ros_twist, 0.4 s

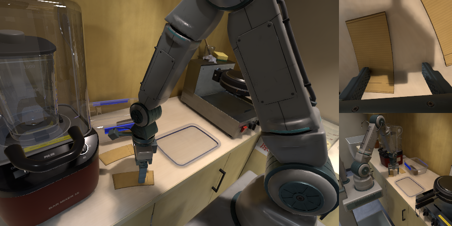R 413 125 14, -1 0 -100, 90 -43 -1, 85. Camera 60 392 504, 60 -62 -51, -64 -75 16

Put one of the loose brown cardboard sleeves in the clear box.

twist: {linear: {x: -0.030, y: 0.048, z: 0.085}, angular: {x: 0.00, y: 0.01, z: -0.01}}
gripper: {position: 0.085}
